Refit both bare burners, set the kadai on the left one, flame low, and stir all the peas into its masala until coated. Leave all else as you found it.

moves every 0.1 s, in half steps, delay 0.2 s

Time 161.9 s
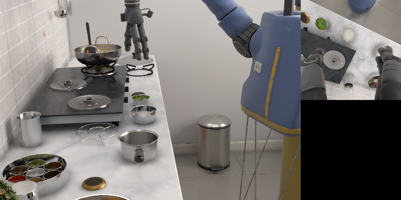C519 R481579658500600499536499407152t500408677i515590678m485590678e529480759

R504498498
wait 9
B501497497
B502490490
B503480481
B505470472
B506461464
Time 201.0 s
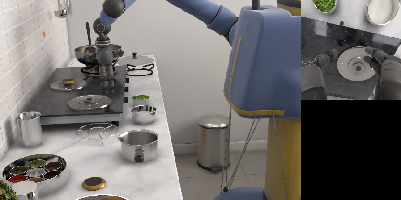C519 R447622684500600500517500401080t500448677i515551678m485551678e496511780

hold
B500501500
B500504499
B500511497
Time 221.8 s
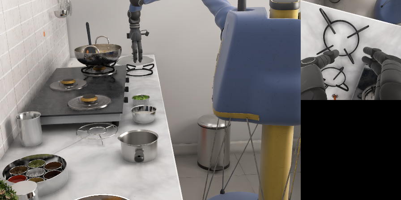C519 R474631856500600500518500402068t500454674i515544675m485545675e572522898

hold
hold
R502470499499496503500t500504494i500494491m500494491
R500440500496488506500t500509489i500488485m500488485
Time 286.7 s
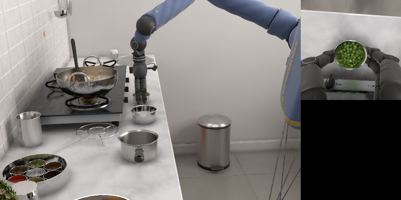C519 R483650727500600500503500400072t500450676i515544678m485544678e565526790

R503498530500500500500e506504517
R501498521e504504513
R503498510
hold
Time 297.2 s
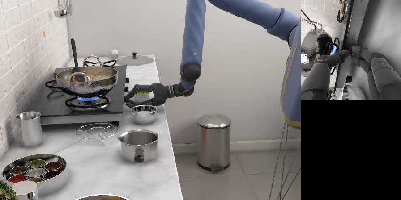C519 R470644697401516497514595527004t500485676i515512678m485511678e557524746

R500500500596488512500e486534507
R500500500589490510500m500496498e486534522
R502500499575492508500e487534524
R501498497559494507500i500494498e491526513
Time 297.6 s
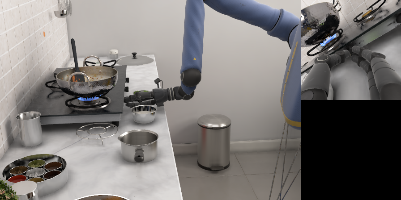C519 R470645698401510498503552585004t500485676i515512678m485511678e554530747

R501498497540496505500
R502498495521498503500e498502487
R501498493510500502500
Rm500499500
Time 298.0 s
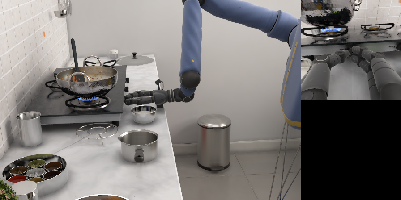C519 R470645698400507498498509600004t500484676i515512678m485509677e552536752

hold
hold
R503498496500500500500
hold
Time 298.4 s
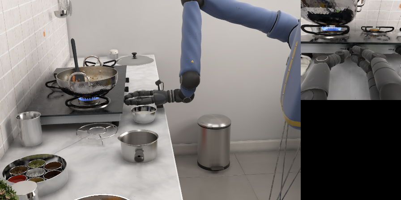C519 R470645698400506498498505600005t500484676i515513678m485509677e551538755

hold
hold
R503498496
hold
Ri500491497
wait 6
Rt500502499i500496499
Rt500499500i500501500m500501500
Rt500498500i500502500m500502500
Rt500497500i500503500m500503500
Rt500496500i500504500m500504500
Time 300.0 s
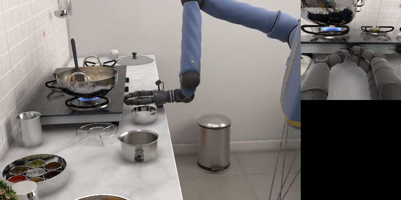C519 R470645698400506498498505600007t500483676i515514678m485510677e551538755

Rt500492500i500509500m500511501
Rt500484500i500516500m500519501
R504498498t500478500i500522500m500526501
Rt500474500i500526499m500528500
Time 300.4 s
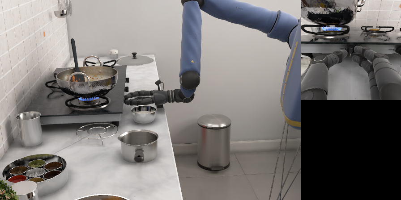C519 R470645698400506498498505600020t500476676i515521678m485518677e552538755

Rt500473500i500527499m500528500
Rt500469499i500527500m500527500
Rt500473498
Rt500480498i500510500
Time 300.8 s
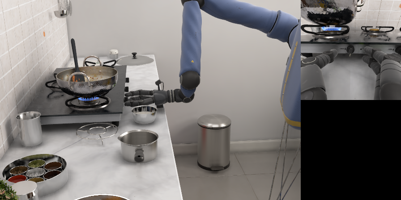C519 R470645698400506498498505600084t500445677i515551678m485551678e552538754

Rt500489498
hold
Rt500500499
Rt500503501
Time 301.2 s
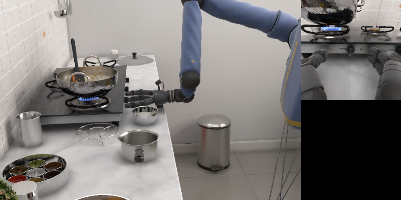C519 R470645698400506498498505600122t500421675i515565678m485565678e552537754

Rt500505501
R513492498t500506502
R529486501t500509502e497520550
R540474510t500508501e503530594
R541458516e513530616
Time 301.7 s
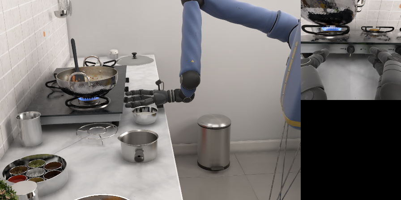C519 R471645698400506498498505600118t500425676i515565678m485565678e552538756

R539444526e524500597
R535434527498498501500e532448553
R531446518500496500500e533394486
R522472514503496496500e535356421
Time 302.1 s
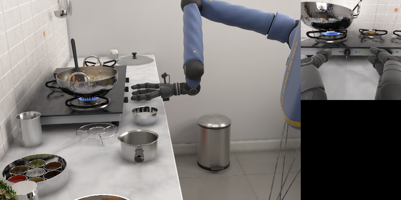C519 R478637703400507498499505600110t500433677i515565678m485565678e554547782

R515490513504496494500e540348388
R510494517503498492500e546362387
R510496522504498489500e548384406
R510496522504498489500e547406436
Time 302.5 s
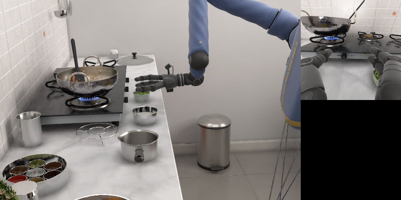C519 R482630707401509495495504600110t500433677i515565678m485565678e561523774

R511496519501498488500e543432479
R514498515501496488500e536462538
R512496516504496489500e531488592
R513496518503494488500e532504622
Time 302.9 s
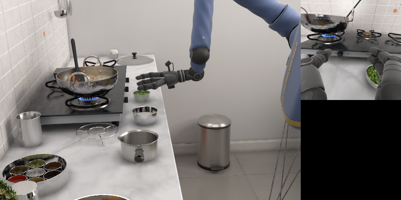C519 R484630712401515493494503600110t500433677i515565678m485565678e570505764

R515498517504490485500e537502609
R515496517504490485500e539488577
R514494515504490485500e538484557
R513496518504490485500e539492563
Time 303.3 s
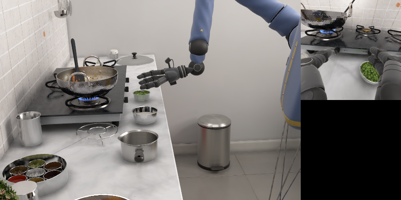C519 R486630718403524491491501600110t500433677i515566678m485565678e577506788

R513498523504490485500e539498568
R517502536506486480500e554502589
R522504551507482472500e574502613
R528504564507480468500e586510623
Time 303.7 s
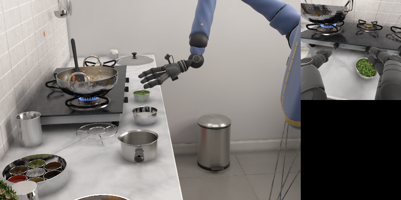C519 R489630722407534485484500599110t500433677i515566678m485565678e585503800

R534510570506482471500e586524623
R532516567505486478500e571542612
R522528547503492488500e540562594
R512530525e516566570
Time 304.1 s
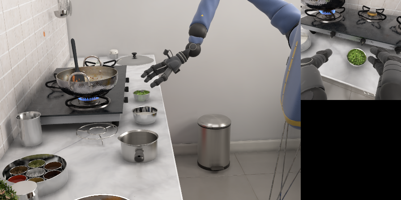C519 R495632735418553476471499596110t500433677i515566678m485565678e601504823

R506518508e505544538
hold
R503496496
hold
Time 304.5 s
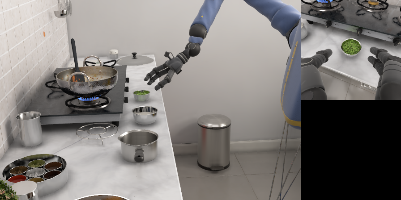C519 R498638742422557474468500595110t500433677i515566678m485565678e607515837

hold
R500498500
hold
hold
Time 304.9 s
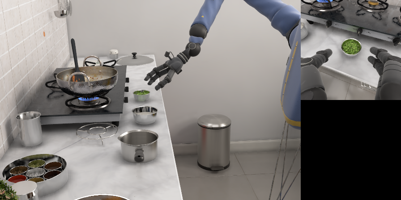C519 R499638742422557474468500595110t500433677i515566678m485565678e607515838

R499498498
hold
R501498497
hold
hold
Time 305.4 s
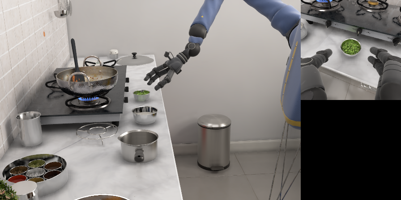C519 R498638742422557474468500595110t500433677i515566678m485565678e607515838

R485512492e484536512
R467530487e468568522
R459540484e464594531
R459536484e470600534
R469526486e479588530
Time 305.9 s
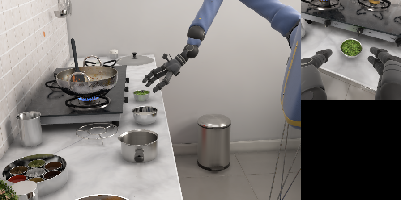C519 R495642741422558474468500595110t500433677i515566678m485565678e603521839

R477518489e487572524
R482514491e492556520
R484512490e490546511
R488504493
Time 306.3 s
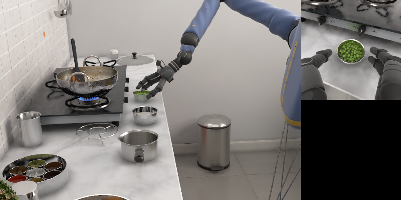C519 R487648739422558474468500595110t500433677i515566678m485565678e598539844

hold
Rm500501500
hold
hold
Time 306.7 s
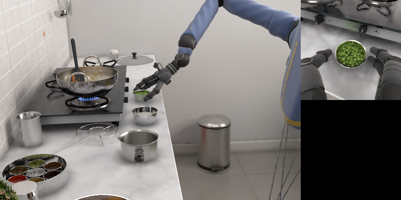C519 R484650738422557474468500595110t500433677i515566678m485565678e596544845

hold
Rt500508500i500492500m500492500
Rt500512500i500489500m500489500
Rt500511500i500489500m500489500
Rt500507500i500489500m500489500
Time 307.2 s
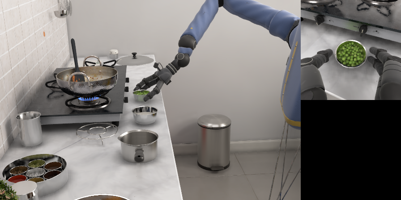C519 R485650738422557474468500595102t500437677i515562678m485562678e596544845

Rt500504500i500488500m500488500
Rt500504500i500488500m500488500
Rt500506500i500502500m500495500
Rt500499500m500495500
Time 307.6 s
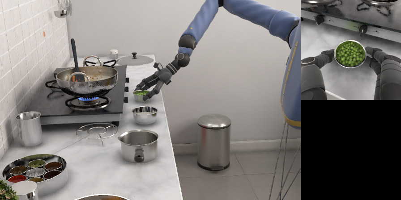C519 R485650738422557474468500595080t500446677i515548678m485548678e596544845

Rt500503500i500495499m500498499
Rt500508499i500489499m500493499
Rt500513499i500487499m500491499
Rt500513499i500489499m500491499
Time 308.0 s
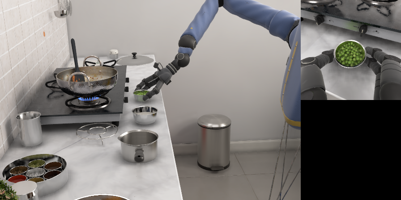C519 R485650738422557474468500595076t500447677i515548678m485544678e596544845

Rt500513499i500489499m500490499
Rt500513499
hold
hold
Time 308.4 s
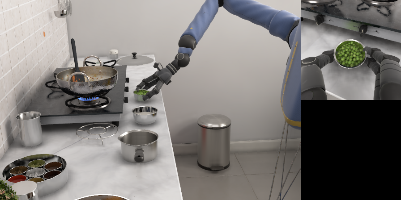C519 R485650738422557474468500595073t500449676i515545678m485542678e596544845

hold
hold
R503478496e512512516
R503458496e517518521
R499440494e518498514
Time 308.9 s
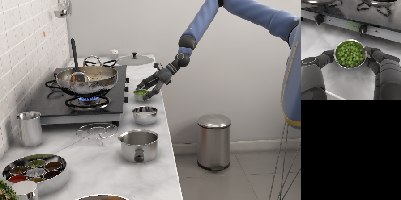C519 R485650738422557474468500595073t500449677i515545678m485542678e596544845

R496430487e510474497
R491420471e500456482
R485412459e495442471
R482414453e488442461
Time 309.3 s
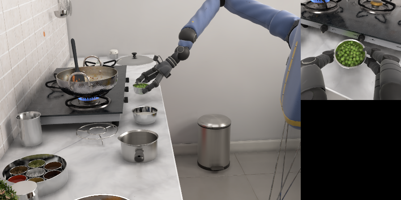C519 R484639737422557474468500595073t500449677i515545678m485542678e599542847

R482414449e486446458
R479418446e483450455
R474420446e481452451
R471422443e480456450
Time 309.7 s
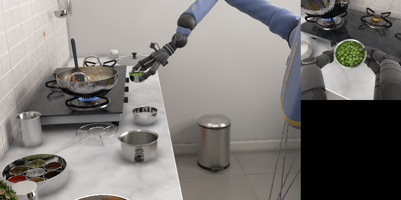C519 R481621727422557474468500595073t500449677i515545678m485542678e597530839

R470424441e480460450
R467428440e479462446
R464428439e476466445
R461432437e474470441
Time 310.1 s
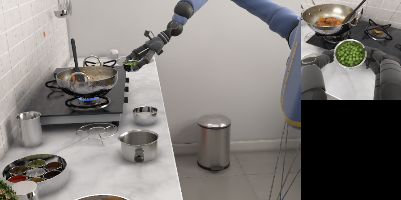C519 R474605716423558474468500595073t500449677i515545678m485542678e593519827

R460436435e473474440
R457440434e472478436
R455446433e468482433
R452454428e464490429
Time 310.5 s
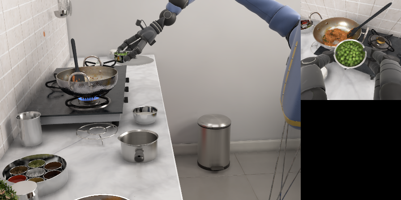C519 R466591702423558474468500595073t500449677i515545678m485542678e587511813

R450464424e460496426
R447482421e457506423
R445496422e452516423
R447514426e451526426
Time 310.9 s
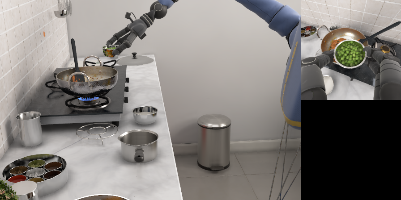C519 R455582687423558474468500595073t500449677i515545678m485542678e580507798

R447526430e450532428
R446530439e454538436
R450526451e460536444
R459516466
